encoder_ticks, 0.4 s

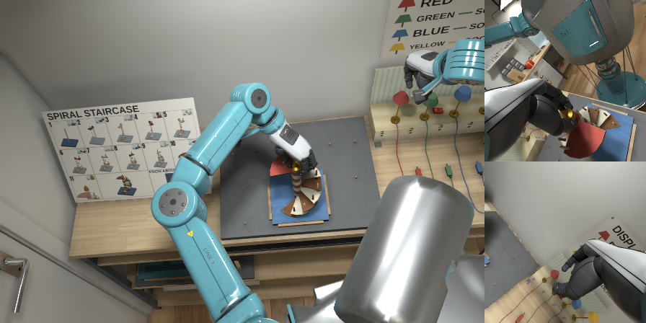R joints 139 51 -105 115 86 -77 64, 500 -212 1142, 0 0 -100, 100 0 0, 16, tips 15 25 124, 15 69 125, 7 44 74. L joints 101 23 -87 74 128 -89 -82, 479 70 1004, 0 -1 -100, 69 72 -1, 16, tips 15 -31 124, 24 -61 125, 7 -62 125. Torso joints 271. Base. Camera -29 191 1953, 51 0 -86, -24 -96 -14
3632,2631,848,3356,3029,1167,2778,16,15,25,124,15,69,125,7,44,74,3195,2311,1056,2887,3501,1036,1111,16,15,-31,124,24,-61,125,7,-62,125,271,0,0,2048

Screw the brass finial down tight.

3632,2632,848,3356,3029,1167,2777,16,16,25,124,15,68,125,7,43,74,3193,2250,1062,2811,3492,931,984,1,16,-39,122,23,-58,124,7,-58,123,271,0,0,2048
